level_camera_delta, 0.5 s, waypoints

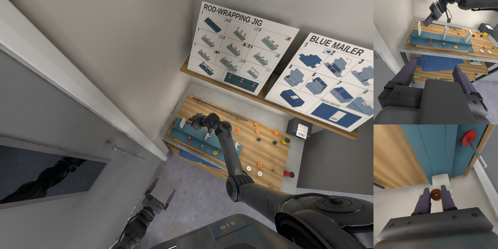R 18 834 342, -57 78 28, -45 0 -89, 28. L -111 757 -49, 47 42 78, 86 0 -51, 94. Base. Camera 957, 0 93 36, 100 0 0

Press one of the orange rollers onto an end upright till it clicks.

R488499505500500500489 L500500500 B500500500
